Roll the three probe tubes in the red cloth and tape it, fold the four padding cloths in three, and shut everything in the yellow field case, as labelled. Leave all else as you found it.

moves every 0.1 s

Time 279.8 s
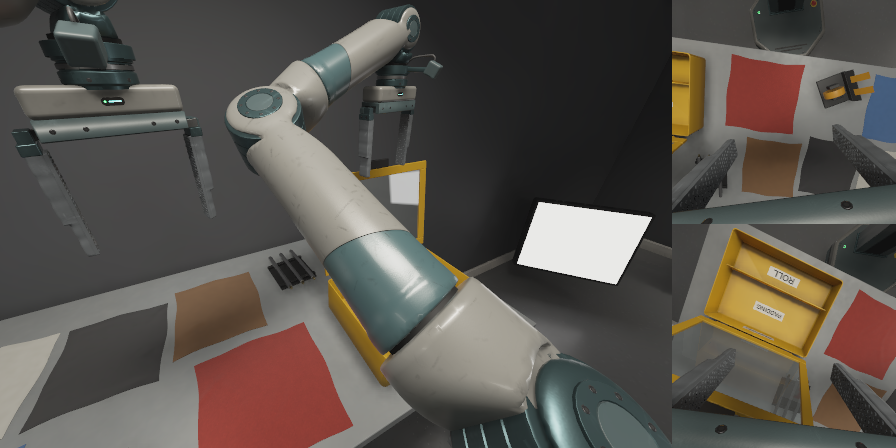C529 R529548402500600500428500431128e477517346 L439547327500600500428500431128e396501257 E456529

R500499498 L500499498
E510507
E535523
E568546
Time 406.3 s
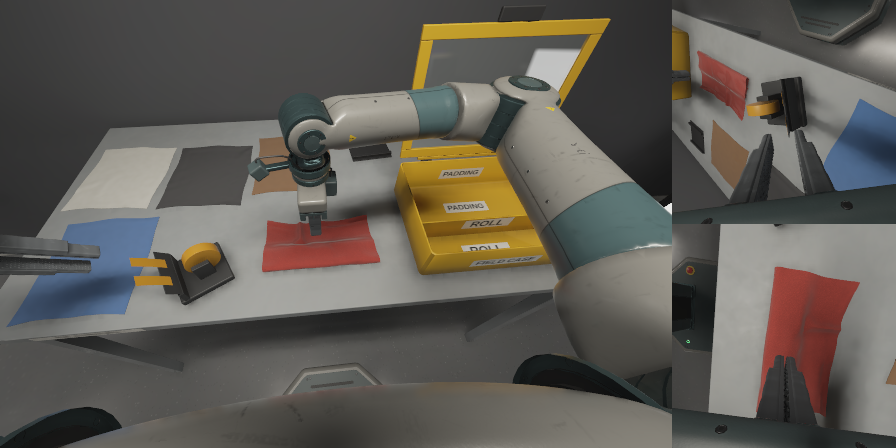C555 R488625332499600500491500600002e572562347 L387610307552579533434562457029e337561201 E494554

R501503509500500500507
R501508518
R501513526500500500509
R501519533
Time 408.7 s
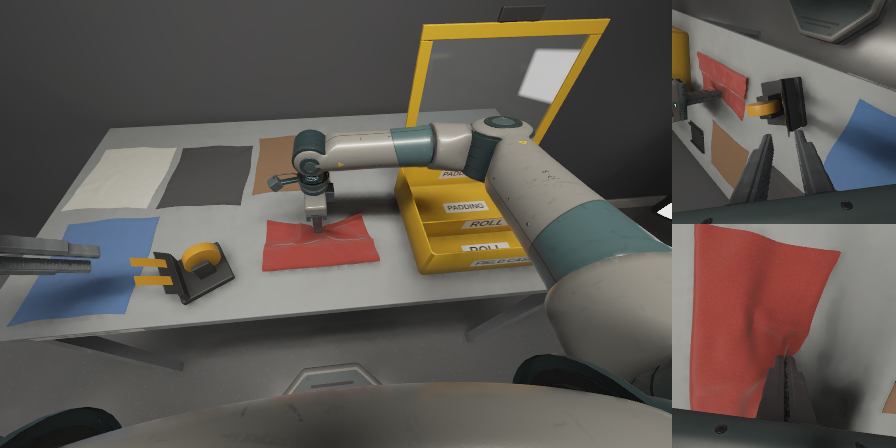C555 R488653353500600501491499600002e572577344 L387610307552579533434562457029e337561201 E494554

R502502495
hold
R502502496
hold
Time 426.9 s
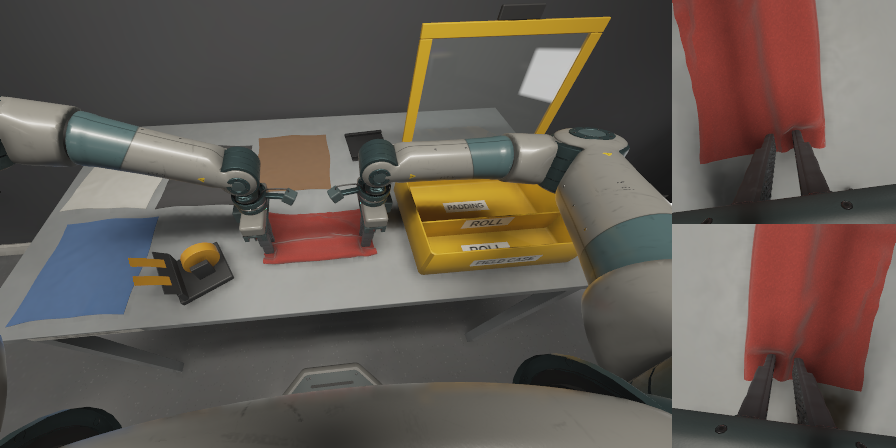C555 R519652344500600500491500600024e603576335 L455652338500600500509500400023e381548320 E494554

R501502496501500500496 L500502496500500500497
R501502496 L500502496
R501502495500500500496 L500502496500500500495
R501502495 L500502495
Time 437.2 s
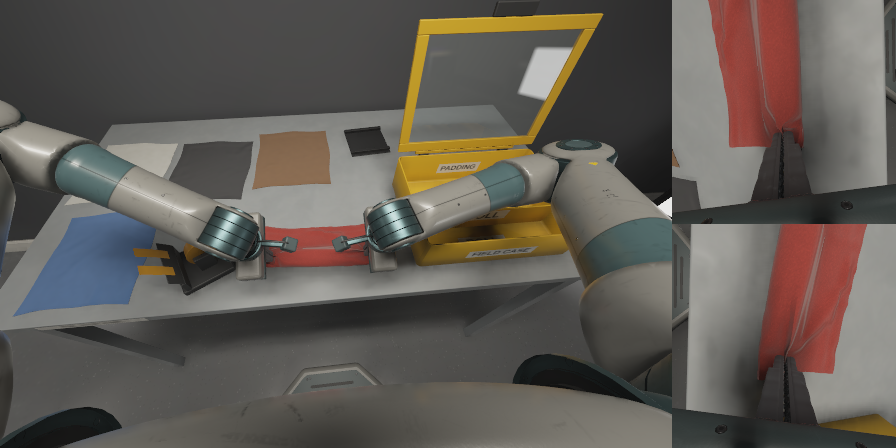C555 R520649334497593535492465593003e603581333 L456649329497594535509535407002e382553320 E494554

R499499519 L499498519 B484500500
R499498520 L499499520e500492500 B483500500
R499499521 L499499521 B483501500
R499499522 L498500522 B483501500
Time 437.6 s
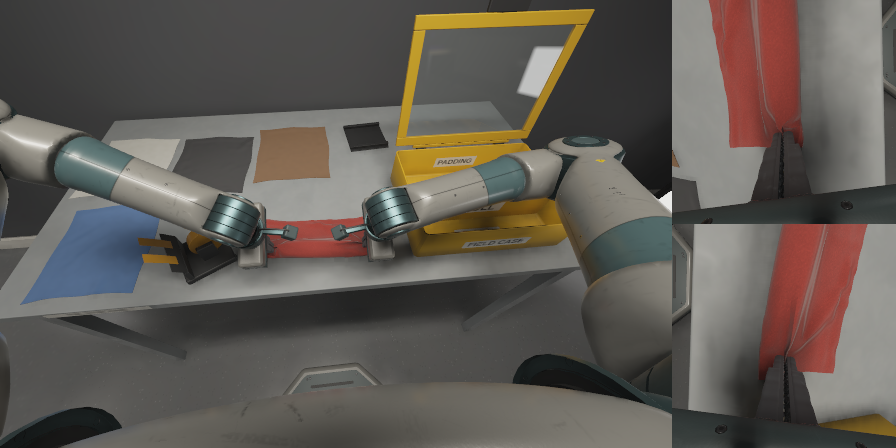C555 R520649339497593535492464593003e604579332 L456649335497594535509535407002e381551319 E494554

R498499521 L498499520 B484500500
R498499520 L498499520501500500500 B485500500
R499499519e502492502 L499499519 B486500500
R499499517 L499499517 B487501500
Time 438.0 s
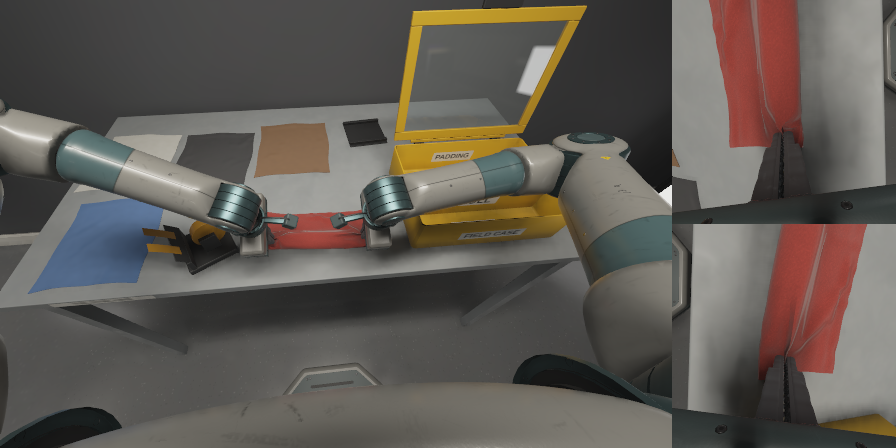C555 R519649347497593535492464593003e605578333 L455649342497593535508535407002e381550320 E494554

R499499515 L499499516 B488500500
R499499513 L499499513 B490500500
R499499511 L499499511 B492500500
R500499509 L500499508 B494501500
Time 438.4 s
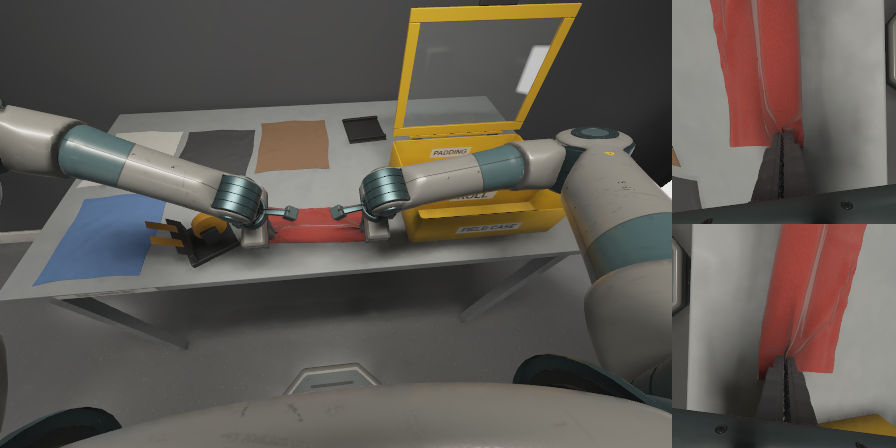C555 R519649351497593535492464593003e605576334 L455649347497593536508536407002e381549320 E494554

L500499505 B496500500
hold
L500499501
hold
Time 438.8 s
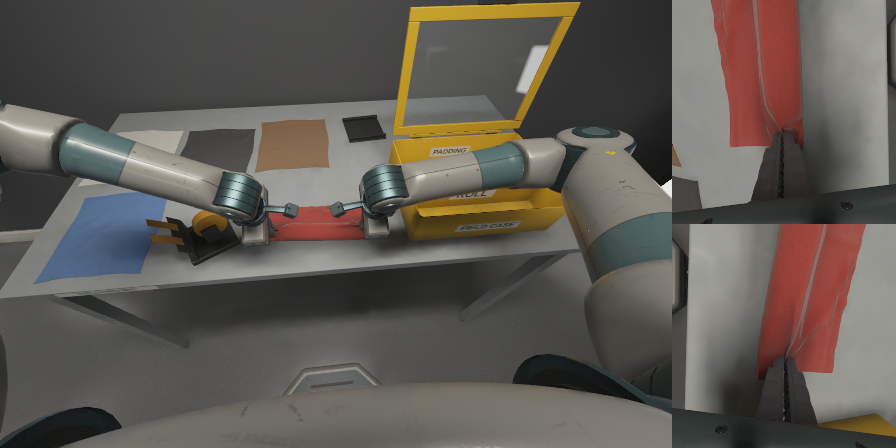C555 R519649353497593535492464593003e605576334 L455649349497593536509536407002e381549320 E494554

hold
R500499499
hold
hold
R500498500 L500498500
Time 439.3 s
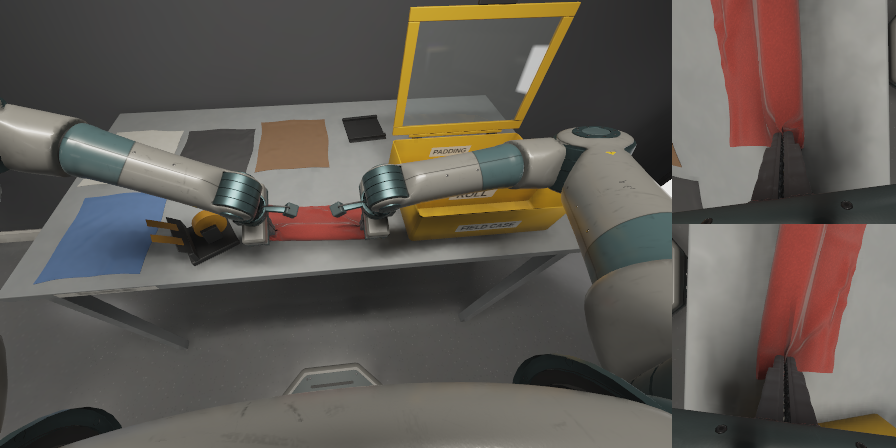C555 R519649353497593536492464593003e605575334 L455649349497593536508536407002e381549320 E494554

R500496501 L500496500
R500493503 L499493502
R499490504 L499491503
R499488506 L499488506
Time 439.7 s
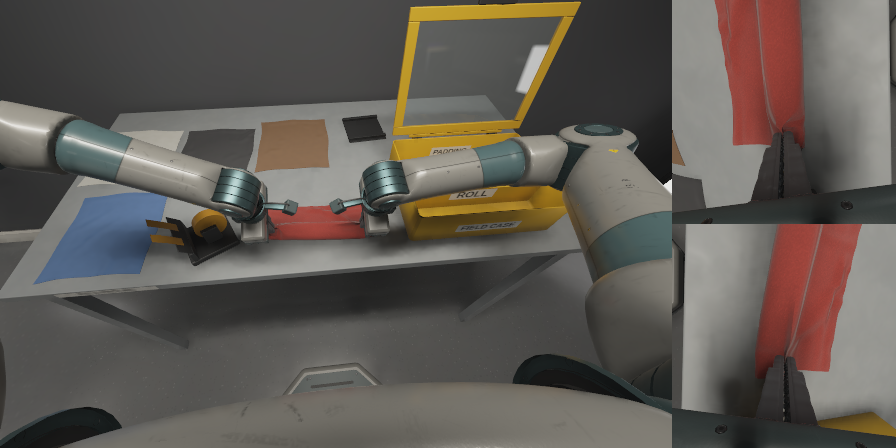C555 R519647354497593536492464593003e605574334 L455647349497593536508536407002e380548319 E494554

R499487508 L499486507
R499486510501500500500 L499485509501500500500
R499485511502500500500 L499485510502500501500
R499485512503500500500 L498485511503500501500
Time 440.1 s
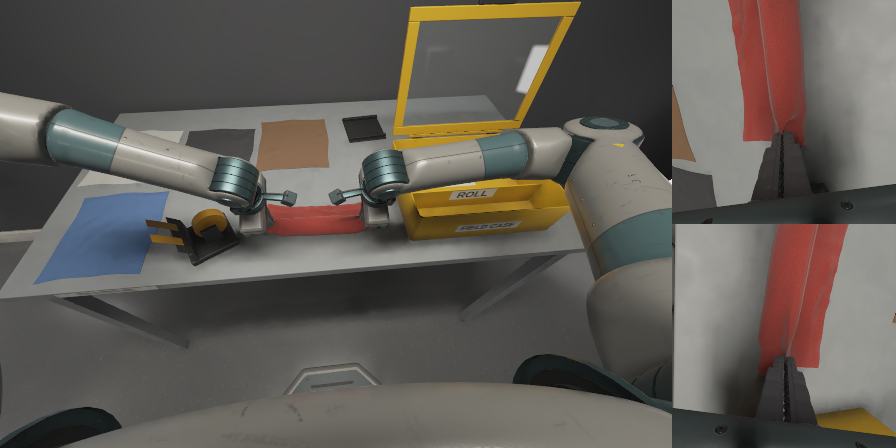C555 R519644357497593536492464593003e605572335 L455643352497593536508536407002e380545319 E494554

R499485512503500501500 L498485511503500501500
R499485513503500501500 L498486512503500500500
R499486513503500501500 L499486513503500500500
R499486514504500500500 L499487513504500500500
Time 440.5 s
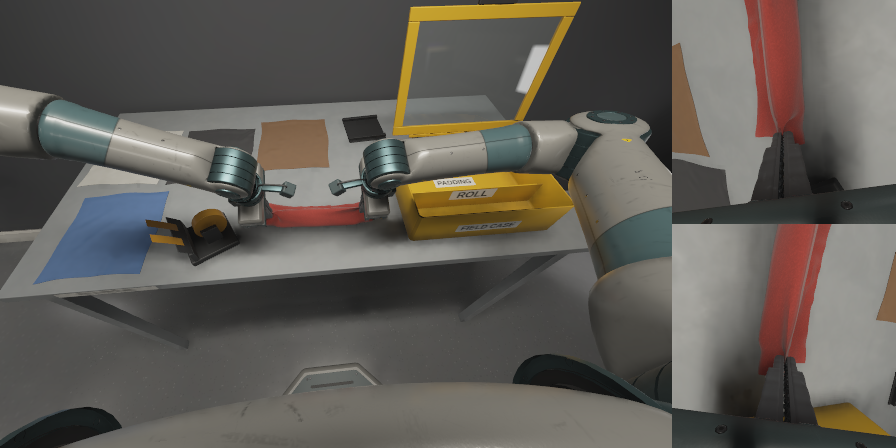C555 R518639361496592539492461592003e605569335 L454639356497592539508539408002e380542318 E494554

R498487514505500500500 L499488514504500500500e501491500
R498488515505500500500 L498489514505500501500e503493501
R498490515505500500500 L498490515505500501500
R499491515505500500500 L499490514505500501500
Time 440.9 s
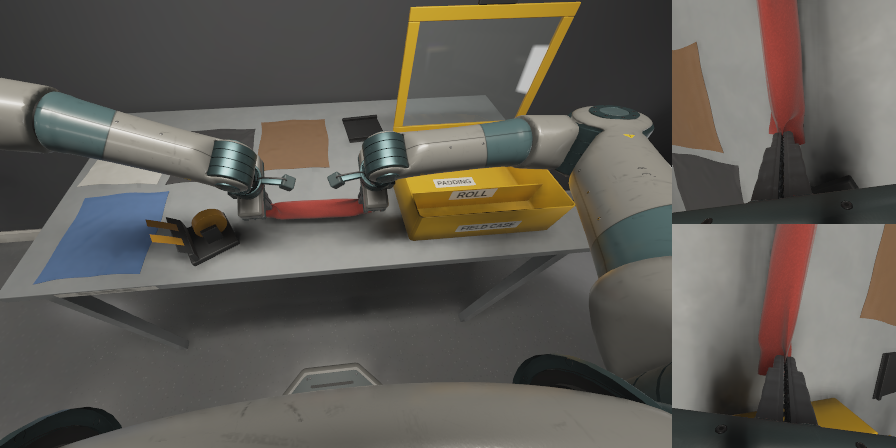C555 R518636366496590543492457590003e605568335 L454636361496590543508544410002e380540318 E494554

R499492514504500501500 L499491513504500500500
R499494511504500501500 L499493510503500500500
R500495507 L499496507503500500500
hold
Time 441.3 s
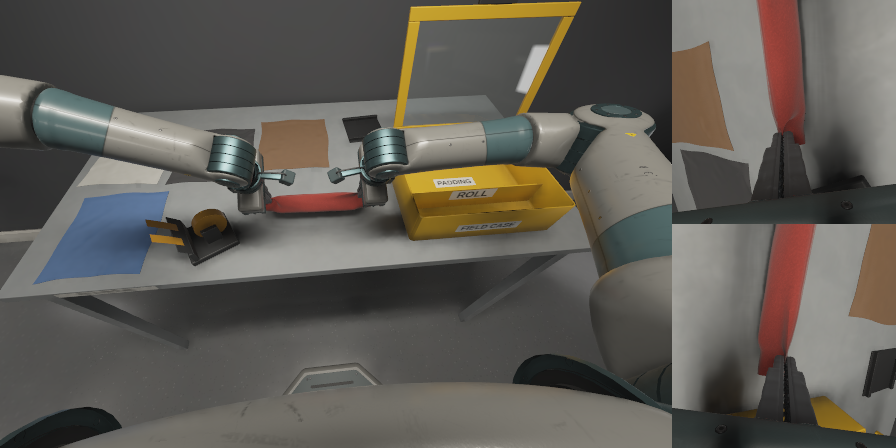C555 R518634370496588546492453588003e605567335 L453634365496589546508547412002e380539318 E494554

L500498501
hold
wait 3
R500498499
Re498500502 L500498499e500501500
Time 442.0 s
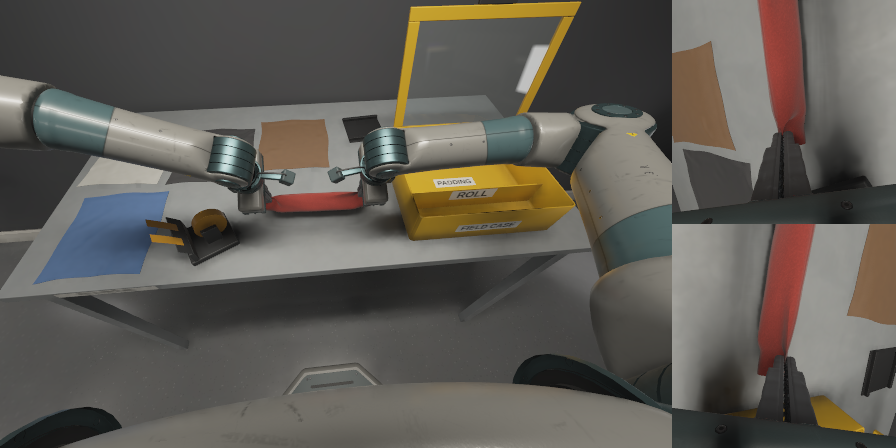C555 R518634370496588547492453588003e605567335 L453634365496588547508547412002e380540318 E494554

Re499502502 Le500502499
Re499504502 Le499504498
R500498499e499507502 Le498506497
Re499509502 Le498507496
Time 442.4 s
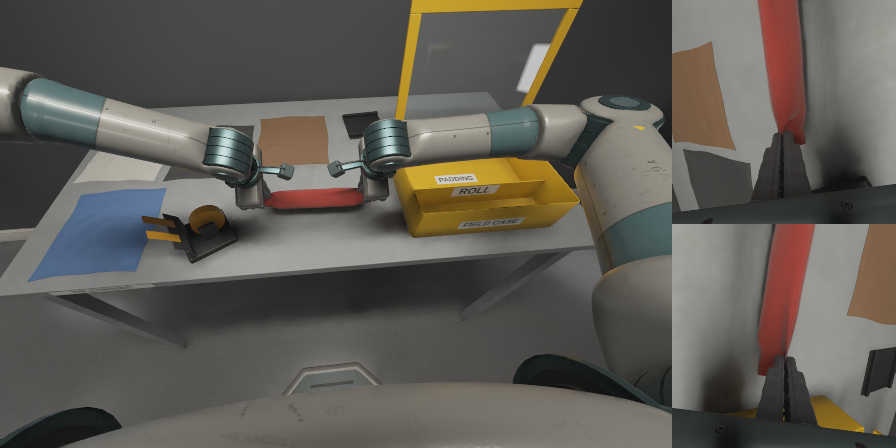C555 R518630370496588547492453588003e605564336 L453630365496588547508547412002e380537318 E494554

Re499510502 Le498508495
Re499511502 Le498509495
Re499511502 Le498509495
R500499499e499511502 Le499509495
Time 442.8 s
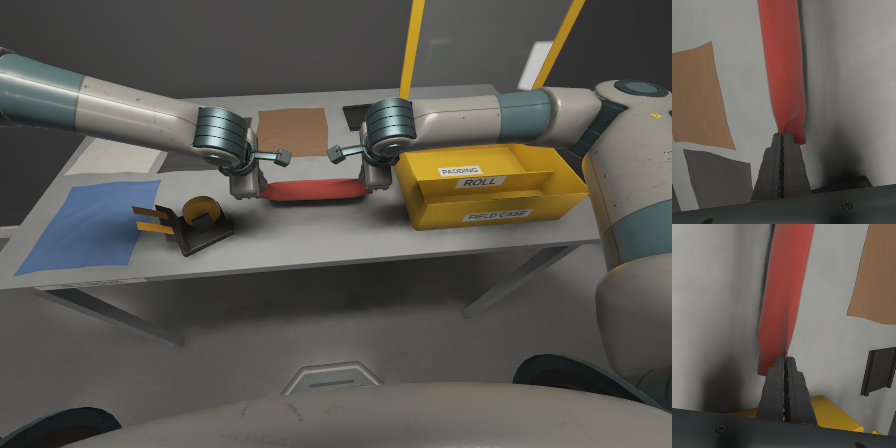C555 R518621370496588547492453588003e605558336 L453621365496588547508547412002e379530316 E494554

Re499510501 L500499499e499509495
Le499508496
hold
Re499505501 Le500505499
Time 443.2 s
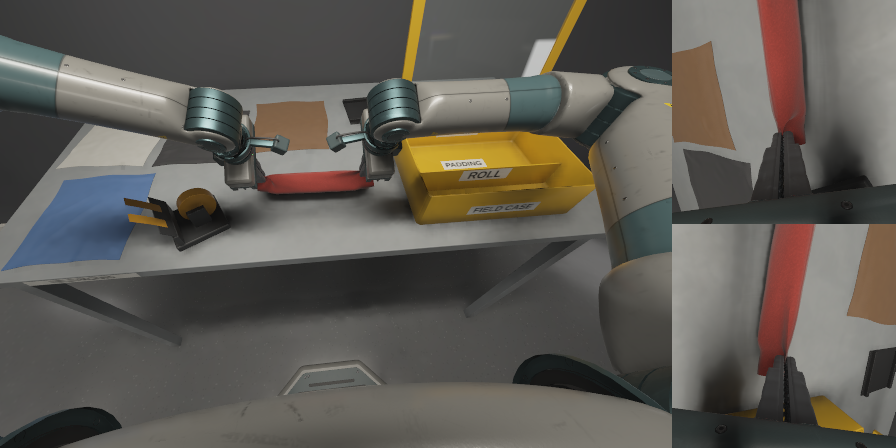C555 R518615370495588547492453588003e605554337 L453615365496588547508547412002e379526315 E494554

hold
hold
hold
hold
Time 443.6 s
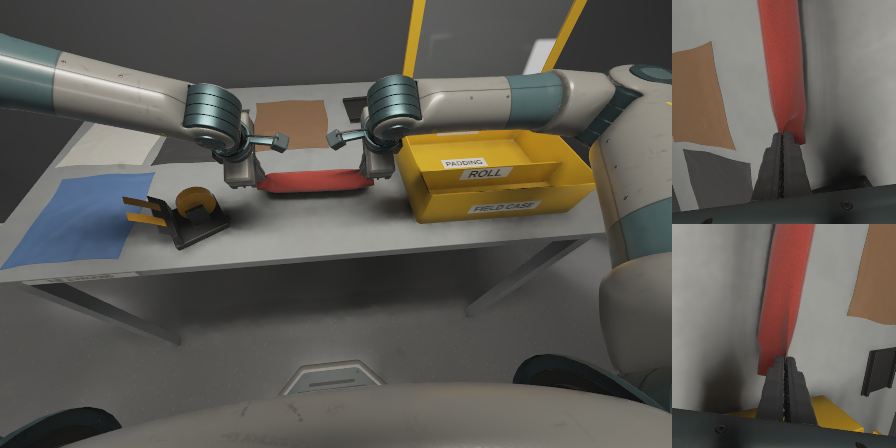C555 R518614370496588547492453588003e605554337 L453614365496588547508547412002e379526314 E494554

R500500499502500500500 L500500499501500500500
R500500499504500500500 L500500499503500500500
R500501500508500501500 L500501500507500501500
R500501500511500501500 L500502500512500501500
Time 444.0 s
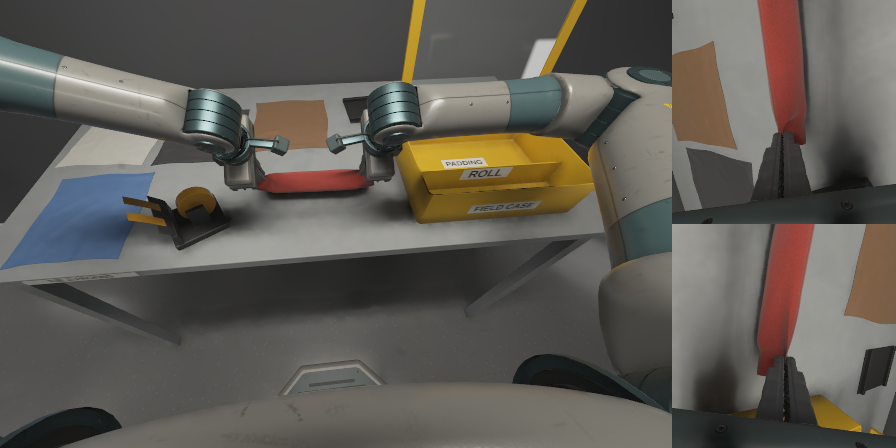C555 R517614370495586551492449586003e605555337 L453614365496586550508550414002e378526314 E494554

R501503501515500501500 L500503501516500502500
R501504501518501501500 L500504500519500502500
R501505501520501502500 L500504501520500502500
R500505501521500502500 L500505501521499502500e508525511
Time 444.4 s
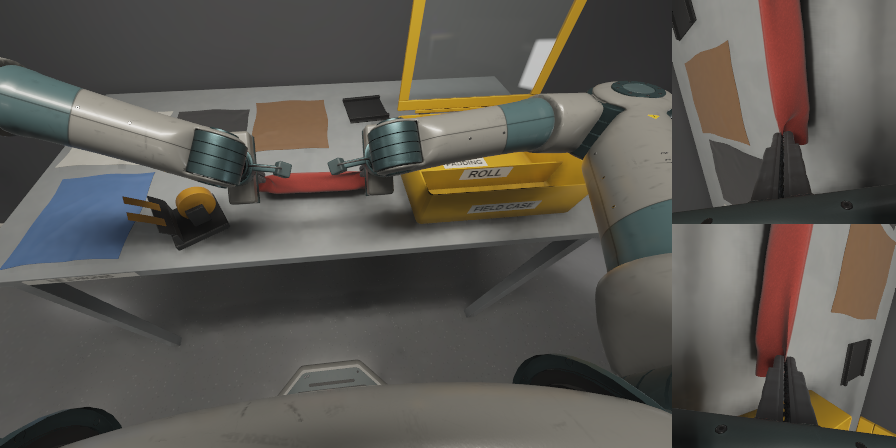C555 R518616371495575566494434575003e605559337 L453616366494575566506566425002e379532316 E494554

R500506501521500502500 L500506501521500502500
R499507500521500502500 L500507500520500502500
R500507500517500502500 L500506500517500501500
R498505499514500501500e494511502 L500505499514500501500
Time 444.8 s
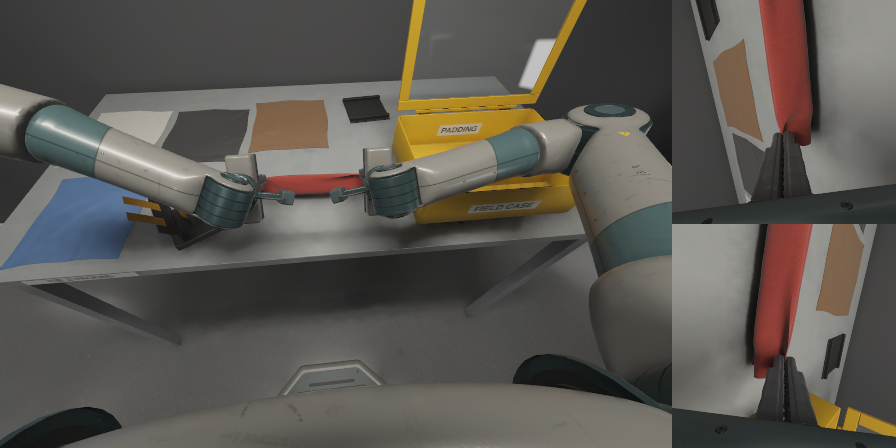C555 R518618372493562579495421561003e604567336 L453618366493562578505579438002e381540319 E494554

R496504497510500501500e484478511 L501504499511500501500
R497503498509500501500e470443518 L501503499509500501500e509512506
R498503498507500501500e458421522 L503504498507500500500e524487513
R503502500505500500500e452417518 L501503499506500500500e539461517
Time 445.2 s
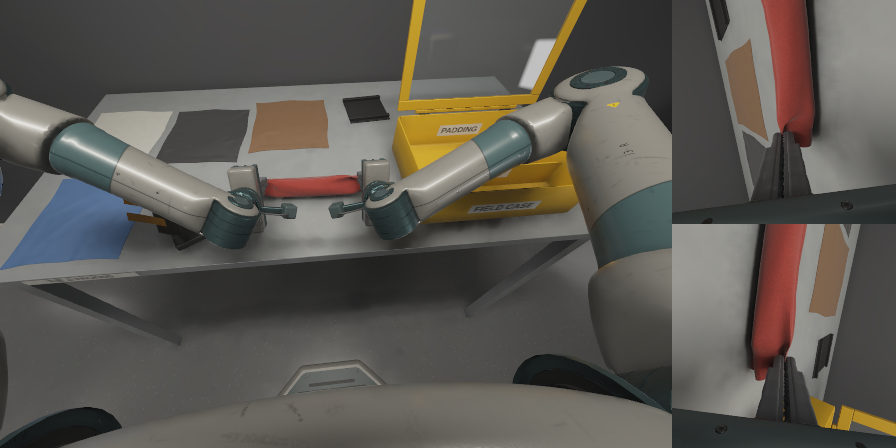C555 R516620371492551585496414551003e597556340 L454620366493552585505585448002e385544322 E494554

R505501501503501499500e461435511 L500501499e539456516
Re475461505 Le527469509
R504499500
hold
